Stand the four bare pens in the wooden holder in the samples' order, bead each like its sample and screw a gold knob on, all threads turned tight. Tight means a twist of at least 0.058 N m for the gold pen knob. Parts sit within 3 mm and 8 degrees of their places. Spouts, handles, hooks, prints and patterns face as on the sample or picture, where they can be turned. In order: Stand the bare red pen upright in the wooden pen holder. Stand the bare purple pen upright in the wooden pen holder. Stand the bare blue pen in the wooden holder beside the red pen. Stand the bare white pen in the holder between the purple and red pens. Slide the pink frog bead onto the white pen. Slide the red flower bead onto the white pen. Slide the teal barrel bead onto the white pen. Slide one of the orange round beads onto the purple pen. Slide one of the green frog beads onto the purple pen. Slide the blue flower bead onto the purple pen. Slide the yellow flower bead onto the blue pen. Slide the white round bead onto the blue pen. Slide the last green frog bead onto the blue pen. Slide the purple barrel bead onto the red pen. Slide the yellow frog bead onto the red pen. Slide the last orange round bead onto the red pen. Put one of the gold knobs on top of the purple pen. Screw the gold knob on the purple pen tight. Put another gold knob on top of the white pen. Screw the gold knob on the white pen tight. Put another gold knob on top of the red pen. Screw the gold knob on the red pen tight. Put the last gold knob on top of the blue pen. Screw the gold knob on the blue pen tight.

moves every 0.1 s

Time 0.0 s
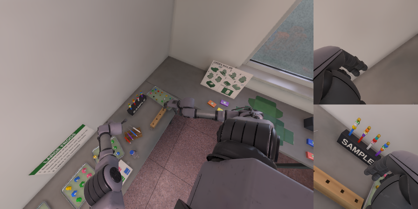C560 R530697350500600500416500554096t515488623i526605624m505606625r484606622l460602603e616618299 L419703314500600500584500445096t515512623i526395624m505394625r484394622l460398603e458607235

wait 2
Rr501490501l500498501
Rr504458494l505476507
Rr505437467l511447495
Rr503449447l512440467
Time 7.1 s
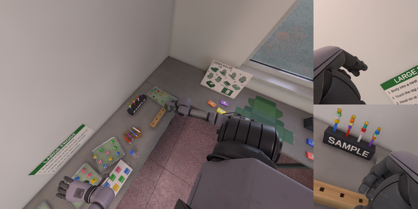C560 R527707357488599488430500571020t515529625i522564625m505564625r489540566l473538559e607629296 L393672227434574512572567484096t515512623i526395624m505394625r484394622l460398603e502652162

L521461478501502509500
L521463482501502508500
L520465485501503507500
L519470488501503506500
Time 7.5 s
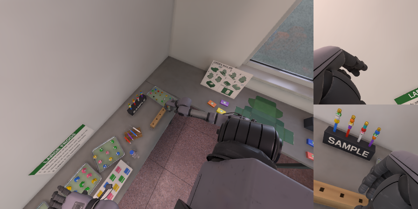C560 R526707357488599488430500571020t515529625i522564625m505564625r489540566l473538559e607629296 L402656220427566516564575483096t515512623i526395624m505394625r484394622l460398603e510649150

L517474491500502505500
L514478494500502504500
L510484496501501503500
L507489496501501502500
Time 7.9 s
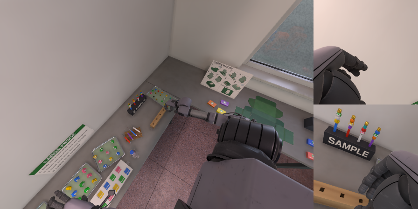C560 R526707357488599488430500571020t515529625i522564625m505564625r489540566l473538559e607629296 L407648218424562518559579482096t515512623i526395624m505394625r484394622l460398603e514646144

L504495498
hold
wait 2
L500500500
B500500501
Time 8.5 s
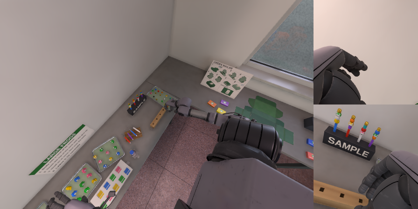C560 R526707357488599488430500572020t515529625i522564625m505564625r489540566l473538559e607629296 L408647217423562519559579482096t515512623i526395624m505394625r484394622l460398603e515646143

B498498505
B495494511
B492490519
B489487526
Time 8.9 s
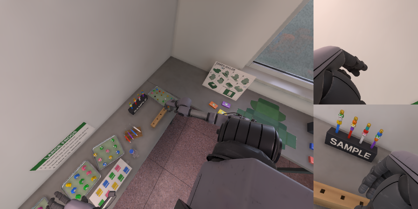C560 R525710357488599488430500571020t515529625i522564625m505564625r489540566l473538559e605632295 L406651217423562519559579482096t515512623i526395624m505394625r484394622l460398603e512649143

L500500500500500501500 B486484534
B483481540
B481478546
B479474552
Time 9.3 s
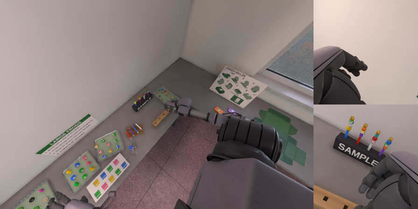C560 R525710359489599488429500570020t515529625i522564625m505564625r489540566l473538559e607632297 L409650218423561518559579483096t515512623i526395624m505394625r484394622l460398603e514649144

B477471558
B474469563
B472467568
B471465571
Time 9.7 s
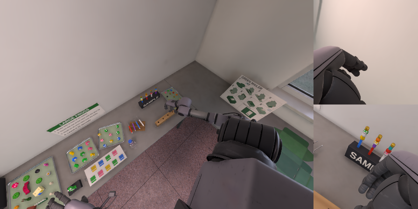C560 R523710354489599488428500569020t515529625i522564625m505564625r489540566l473538559e605631293 L408649211422561517559579483096t515512623i526395624m505394625r484394622l460398603e514648140

B470461577
B469460578
B468458583
B467457585
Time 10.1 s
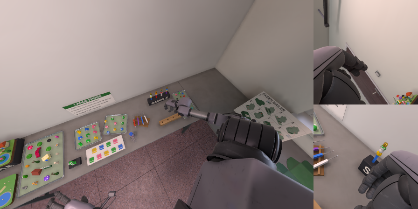C559 R522711358489599488428500570020t515529625i522564625m505564625r489540566l473538559e603633297 L407651216423561517559579483096t515512623i526395624m505394625r484394622l460398603e511649144

B467457585
B465456588
B465456587
B465455589
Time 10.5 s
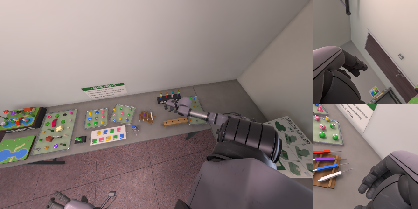C561 R524708359489599488428500570020t515529625i522564625m505564625r489540566l473538559e606630297 L409648217423561517559579483096t515512623i526395624m505394625r484394622l460398603e513647145

B466456588
B467457586
B467458584
B468459581
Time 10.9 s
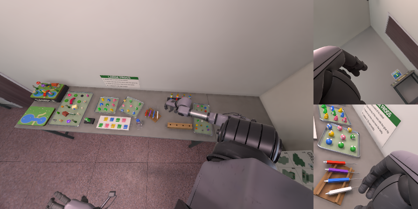C560 R523708358489599488429500570020t515529625i522564625m505564625r489540566l473538559e605630296 L408648216423561517559579483096t515512623i526395624m505394625r484394622l460398603e512647144

B468460580
B470463575
B472465570
B473466568
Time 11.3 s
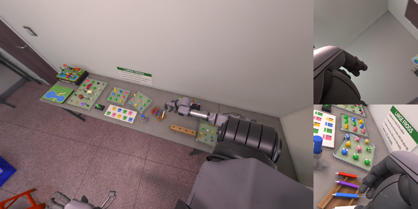C560 R521712356489599488429500570020t515529625i522564625m505564625r489540566l473538559e603634294 L405652215423561518559579483096t515512623i526395624m505394625r484394622l460398603e510650142

B475469563
B477472557
B480475550
B482478545
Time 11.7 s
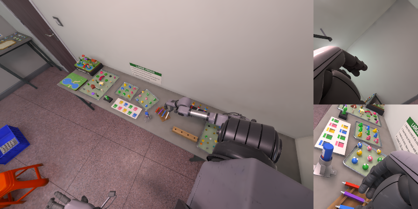C560 R523709358489599488429500570020t515529625i522564625m505564625r489540566l473538559e605631297 L407649217423561518559579483096t515512623i526395624m505394625r484394622l460398603e512648144

B484481539
B487485531
B489488524
B492492517
